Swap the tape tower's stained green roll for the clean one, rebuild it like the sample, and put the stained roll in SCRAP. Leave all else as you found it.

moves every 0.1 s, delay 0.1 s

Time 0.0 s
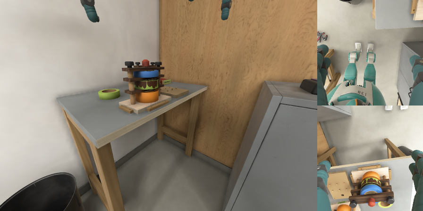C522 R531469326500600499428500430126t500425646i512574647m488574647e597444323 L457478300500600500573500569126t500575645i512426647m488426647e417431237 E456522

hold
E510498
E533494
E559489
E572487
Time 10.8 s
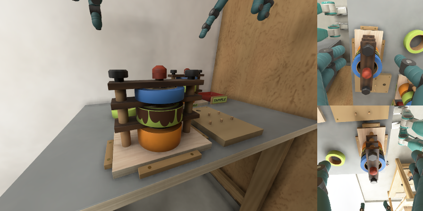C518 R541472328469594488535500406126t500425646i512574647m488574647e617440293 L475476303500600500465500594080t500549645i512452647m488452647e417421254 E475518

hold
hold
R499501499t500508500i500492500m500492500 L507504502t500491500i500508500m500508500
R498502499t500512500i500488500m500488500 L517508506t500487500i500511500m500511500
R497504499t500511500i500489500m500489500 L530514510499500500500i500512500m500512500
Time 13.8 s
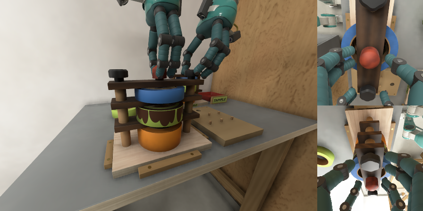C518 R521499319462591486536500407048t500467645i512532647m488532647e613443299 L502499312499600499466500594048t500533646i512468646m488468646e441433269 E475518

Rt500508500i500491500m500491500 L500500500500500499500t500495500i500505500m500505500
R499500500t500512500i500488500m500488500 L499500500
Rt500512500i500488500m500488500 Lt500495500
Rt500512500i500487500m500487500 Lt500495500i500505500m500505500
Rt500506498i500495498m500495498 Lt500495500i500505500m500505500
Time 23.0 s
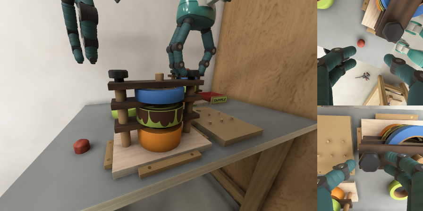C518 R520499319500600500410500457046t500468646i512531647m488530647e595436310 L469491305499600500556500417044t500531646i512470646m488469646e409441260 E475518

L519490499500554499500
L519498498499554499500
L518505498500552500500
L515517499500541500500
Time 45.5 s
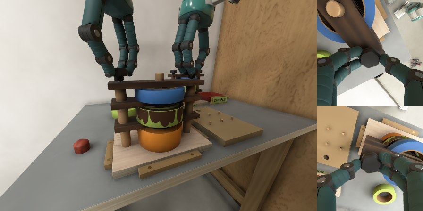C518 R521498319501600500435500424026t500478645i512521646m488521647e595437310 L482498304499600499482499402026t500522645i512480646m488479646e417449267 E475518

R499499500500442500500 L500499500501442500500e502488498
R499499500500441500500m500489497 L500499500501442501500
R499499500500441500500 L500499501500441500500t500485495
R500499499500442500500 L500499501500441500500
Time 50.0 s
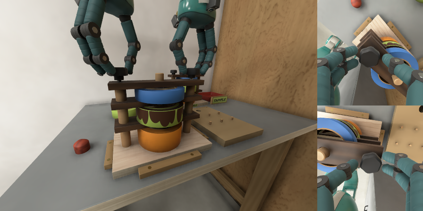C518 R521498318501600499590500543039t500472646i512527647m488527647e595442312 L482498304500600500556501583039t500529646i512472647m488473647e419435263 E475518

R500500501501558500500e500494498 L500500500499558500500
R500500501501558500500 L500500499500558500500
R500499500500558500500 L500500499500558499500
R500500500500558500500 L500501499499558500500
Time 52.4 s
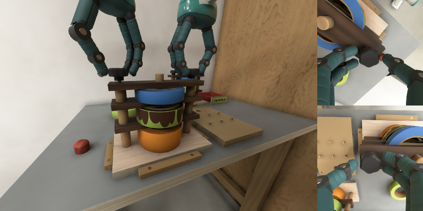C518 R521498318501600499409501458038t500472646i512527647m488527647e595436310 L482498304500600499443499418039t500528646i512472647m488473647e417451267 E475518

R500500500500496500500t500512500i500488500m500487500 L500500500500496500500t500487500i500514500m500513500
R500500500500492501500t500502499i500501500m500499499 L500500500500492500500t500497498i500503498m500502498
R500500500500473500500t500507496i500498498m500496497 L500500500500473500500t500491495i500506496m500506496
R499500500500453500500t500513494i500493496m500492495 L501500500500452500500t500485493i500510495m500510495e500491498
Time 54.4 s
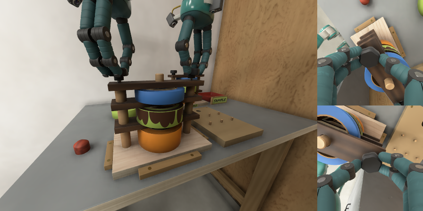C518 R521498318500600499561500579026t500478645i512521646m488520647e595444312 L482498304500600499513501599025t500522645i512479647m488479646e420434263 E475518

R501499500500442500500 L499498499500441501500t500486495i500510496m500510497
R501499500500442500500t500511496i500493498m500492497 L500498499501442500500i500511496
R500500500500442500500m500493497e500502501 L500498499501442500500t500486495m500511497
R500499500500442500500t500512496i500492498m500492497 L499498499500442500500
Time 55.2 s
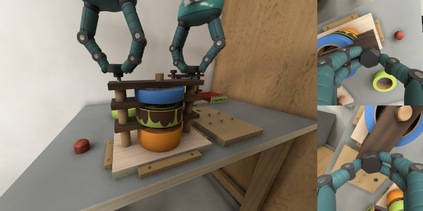C518 R521497318500600499414501551025t500479645i512521646m488520646e595447313 L481497304500600500400500500025t500522645i512479647m488480646e425421258 E475518

Rt500511496i500492497m500492497 Lt500488496i500509497m500509497
Rt500509497i500494498m500493498 Lt500491497i500507498m500507498
R500499500 L500499500
R500493500e499494499 L500492500500500500500
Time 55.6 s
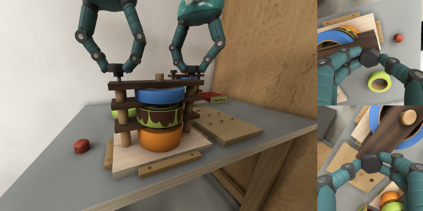C518 R521497318500600499412501547025t500479645i512521646m488520646e595448313 L481497304500600499400500496025t500522645i512479647m488479646e425420258 E475518

R500484500e498491499 L500483499
R500475500500501500500e497490499 L499474499500501500500
R500469501500503500500e496489499 L498470498500503500500e500494496
R502469507500511500500 L494477496500508500500e495493492
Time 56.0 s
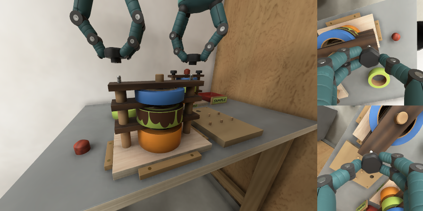C518 R521487319500600500413500549025t500479645i512521646m488521646e594443313 L481487304499600500400499498025t500522645i512479647m488479646e425417255 E475518

R505475513500521500500 L489491493500512500500t500490497
R507487519500533500500 L487499491500515500500
R509503525500542499500 L486507489499517500500
R510516529500548499500i500493498 L485509489500518500500
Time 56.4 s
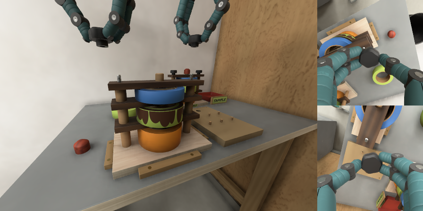C518 R523481325500600499437501578025t500479645i512521646m488521646e594441312 L476485300499600499401500516025t500522645i512479647m488479646e421416253 E475518

R511523530501550500500t500511496i500491497m500491497e507503497 L486509489500518500500
R512526530501551500500t500513495i500490497m500490497 L486509489500518500500
R512525530501552500500 L485509489500518500500
R511527530501552500500 L485510489499518500500
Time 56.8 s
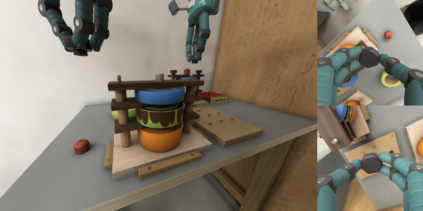C518 R528491338501600499509501600025t500479645i512521646m488520646e596443311 L470489295500600500410500543025t500522645i512479647m488479646e413419250 E475518

R510526530501550500500i500490497 L485510489499518500500
R509524524501541500500 L485512489500518500500
R507524518501531500500 L485517489500518500500
R504533510501518500500t500511497i500492498m500492498e500507502 L486529490500516500500
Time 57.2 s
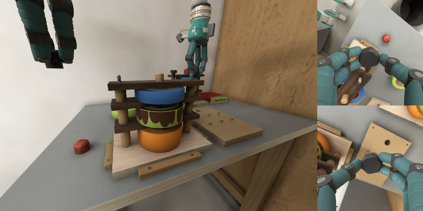C518 R532502350501600499570500572025t500479645i512521646m488520646e597448313 L463494290500600500425500566025t500522645i512479647m488479646e405423246 E475518

R501543504t500508497i500493498m500493498 L488541492500514500500
R500548500 L491548494500510501500e491521506
R500548500500500500500t500509497e501507501 L495551497500506501500e497520510
R500545500e498516504 L498553499t500489496i500508497m500508497e500523513
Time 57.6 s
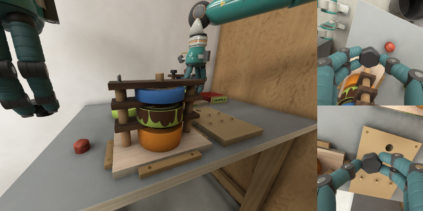C518 R533521352501600500577500564025t500479645i512521646m488520646e597452314 L459512287499600500439500579025t500522645i512479647m488479646e399431247 E475518

R500539500t500511497i500492498m500492498e499520504 L499553499t500487495i500509497m500509497e502526515
R501528500t500509497i500493498m500493498 L500548500t500486495i500511497m500510497
R500516500 L500542500
R500506500 L500529500
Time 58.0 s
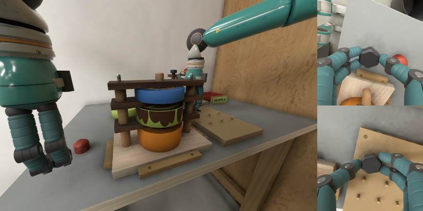C518 R533536352501600499577500564025t500479645i512521646m488521646e596459315 L458535287499600499440500580025t500521645i512479647m488479646e400442253 E475518

R500502499 L500518500t500489496i500509497m500509497
Rt500510497 L500508500t500491497i500507498m500507498
R500501500t500509497
Lt500489497i500508498m500508498
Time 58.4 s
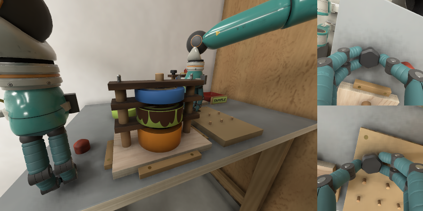C518 R533537352501600500577500564025t500479645i512521646m488521646e595459316 L458541287499600500440500580025t500522645i512479647m488480646e400448256 E475518

Lt500487495i500509497m500509497
Rt500508497i500494498m500494498 Lt500490497i500507498m500507498
Rt500503499i500498499m500498499 Lt500497499i500502499m500502499
R500500500t500499500i500501500m500501500 L500500500t500501500i500499500m500499500
Rt500498500i500502500m500502500 Lt500502500i500498500m500498500
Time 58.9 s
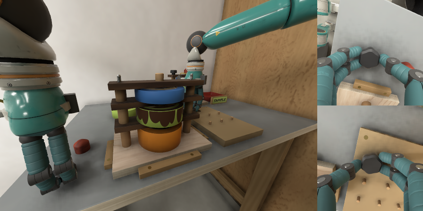C518 R533537352501600499577500564026t500478645i512522646m488521646e595459316 L458541287499600500440500580026t500522645i512479646m488479646e400448256 E475518

R500498500t500496500i500503500m500503500 L500498500t500503500i500497500m500497500
R500491500500501500500t500496500i500504500m500504500 L500491500t500504500i500496500m500496500
R501481499500504500500t500487500i500512500m500512500 L500481501t500512500i500488500m500488500
R502466495500512500500t500480501i500520501m500519501 L502468501t500513500i500487500m500487500
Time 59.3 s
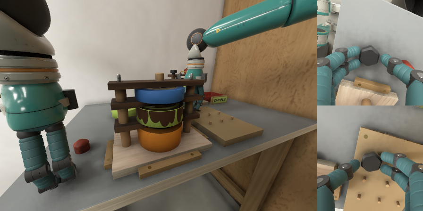C518 R533534352501600499578500563034t500474645i512526646m488525646e596459315 L458539287499600500440500580034t500526645i512475647m488475646e400447255 E475518

R504454490500522500500t500475500i500526500m500525500 L505456502500501500500e501474491
R506449485501534500500t500476500i500524500m500525500 L508449504500502500500m500494500e504471491
R508451482500544500500 L511449506500502500500e507475494
R509453480500551501500t500491500i500508500 L517451509500503500500e513476499
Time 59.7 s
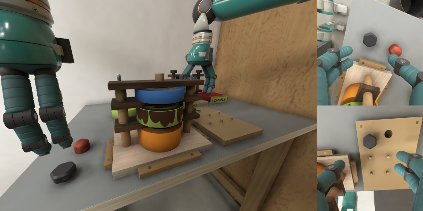C518 R535514347501600500596499526089t500447646i512553647m488552647e600451312 L461519288499600500441499581057t500538645i512464647m488464646e400437252 E475518

R510458478500554500500e508490491 L522455512499505500500e519480505
R510460477500556500500e512485485 L529459517499506500500
R511465477499556501500 L535468520500507500500
R510467479500552501500 L540477522500508500500
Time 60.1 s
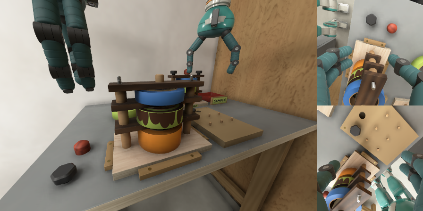C518 R540496337501600500585500447099t500441646i512558647m488557647e606444305 L472501295499600499448500585058t500538645i512463647m488463646e409428253 E475518

R508471482500546500500 L544482525500508500500e543495520
R506481487499534500500 L546494526500509500500e547502522
R504488492499521500500 L545502526501509500500e547508521
R501495497499509500500 L537514522501507499500
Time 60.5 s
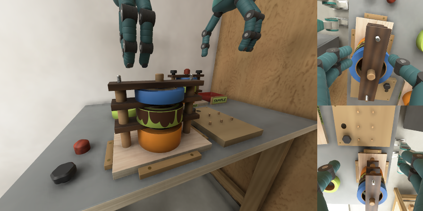C518 R543485330500600500540500408100t500441646i512558647m488557647e610440300 L491495305499600499459501591058t500538645i512463647m488463646e427428263 E475518

L528522516500506499500
R499500500500500500500 L515521509
L505515504501501500500
L501508501
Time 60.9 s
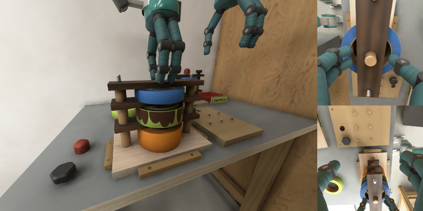C518 R543484329500600500535499406100t500441646i512558647m488557647e610440300 L502503311499600499466501594058t500538645i512463647m488463646e440434269 E475518

hold
hold
hold
R500500500t500492500i500508500m500508500 L499500500500500499500t500492500i500508500m500508500
Rt500488500i500512500m500513500 Lt500488500i500512500m500512500
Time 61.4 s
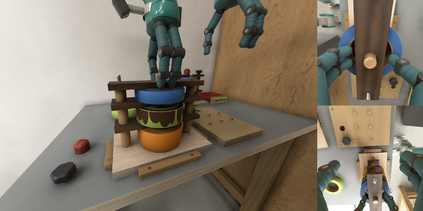C518 R543484329500600500536500407100t500441646i512558647m488558647e610440300 L502504311499600500466500594058t500538645i512463647m488463646e441435270 E475518

Lt500488500i500512500m500512500
Lt500499500i500500499m500499500
Lt500490497i500507498m500506498
L500500500t500478492i500516495m500515495
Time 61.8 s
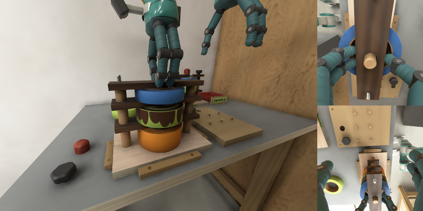C518 R543484329500600500536499407124t500429646i512570647m488570647e610440300 L502504311500600499466501594045t500532646i512469647m488469647e440435270 E475518

Lt500471488i500523493m500522493
L500498500t500472489
L500492500t500472489i500525492m500524493
L500484500t500472490i500525493
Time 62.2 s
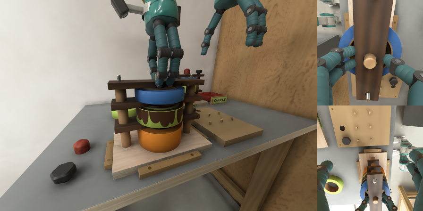C518 R543484329500600500536499407124t500429646i512570647m488571647e610440300 L502503311500600499466501594042t500529644i512470646m488470646e440435270 E475518

L500475500
L499469500
R496502498 L495475502
R490505496 L488486505
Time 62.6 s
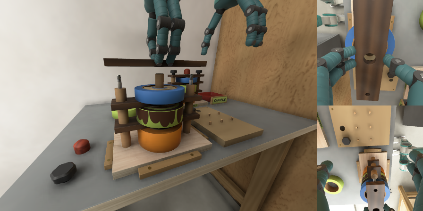C518 R543484329500600500536500407124t500429646i512570647m488571647e610440300 L501492311500600500466500594042t500529644i512470646m488470646e440431268 E475518

R481509493 L474498510
R474512489 L462508514
R468514487 L455514516
R466515485 L453516517
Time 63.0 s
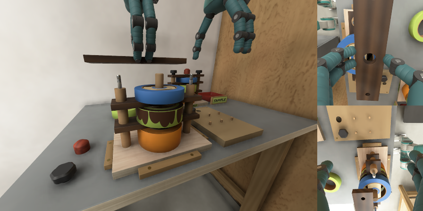C518 R534488325501600500536499407124t500429646i512570647m488571647e606440304 L488493316500600499466501594042t500529644i512470646m488470646e434431267 E475518

R465516485e473498517 L454519517500500501500
R465517485 L456523517
R465517485 L460529515
R465517485 L464535513
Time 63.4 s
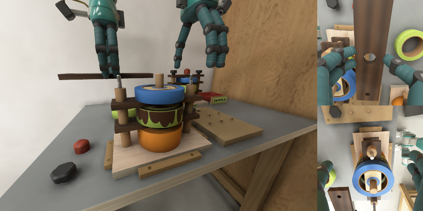C518 R519496318501600500536499407124t500429646i512570647m488571647e594440311 L469502324500600499466501594041t500529644i512471646m488470646e423437266 E475518

R466518486 L469541511
R469519487 L475545510
R476519490 L483548507
R483519492 L489549504e498524504
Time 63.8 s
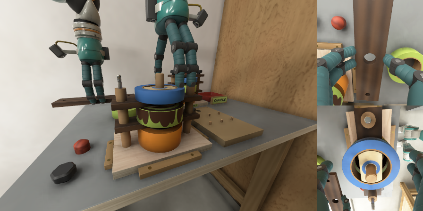C518 R505504312501600500536499407124t500429646i512570647m488570647e580442318 L456521329500600499466501594041t500529644i512471646m488471646e417448266 E475518

R491515496 L494546502e500522504
R497510498e496501501 L497541501e501521504
L499529500
R500500500 L500516500
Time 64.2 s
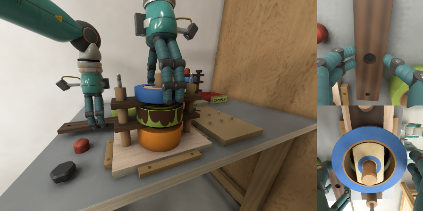C518 R501509311501600500536499407124t500429646i512570647m488570647e575444320 L453540329500600499466501594041t500529644i512471646m488471646e416458268 E475518

L500508500
hold
hold
R500500501t500505500i500496500m500496500 L500500500t500478493i500519495m500518496
R501499501t500513500i500488500m500488500 Lt500492498i500507499m500506499
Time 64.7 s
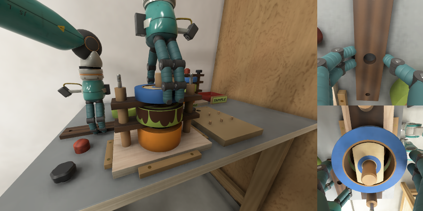C518 R501509311501600500536499407124t500429646i512570647m488570647e575444320 L453543329500600499466501594041t500529644i512471646m488470646e417461269 E475518

Ri500488500m500488500 Lt500501500i500499500m500499500
Rt500508500i500489500m500489500 Lt500502500i500498500m500498500
Rt500498501i500500501m500500501 Lt500503500i500497500m500497500
Rt500504503i500497502m500498502 L500498500t500503500i500496500m500496500
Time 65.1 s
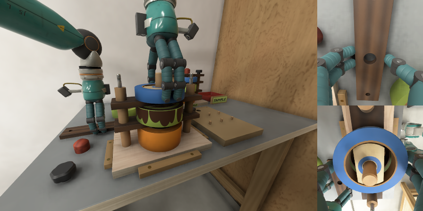C518 R501509311501600500535499407107t500437645i512561646m488561646e575444320 L453543329500600499466501594046t500532645i512469647m488469646e417461269 E475518

Rt500511503i500493502m500494502 L500492500t500506500i500494500m500495500
R500499500t500512502m500491501 L501483500
R500493500t500513501i500489501m500489501 L503470499i500497500
R500484500m500489501 L506459498t500502501
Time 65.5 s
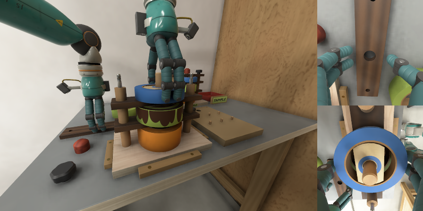C518 R501509311501600500536499407106t500438647i512561647m488561648e575444320 L454539329500600500466500594056t500537645i512464647m488464646e416458268 E475518

R500474500t500512501i500489501m500489501 L510453497
R500468500 L514452495
R506467503t500513501 L519453493
R514471505 L524456491
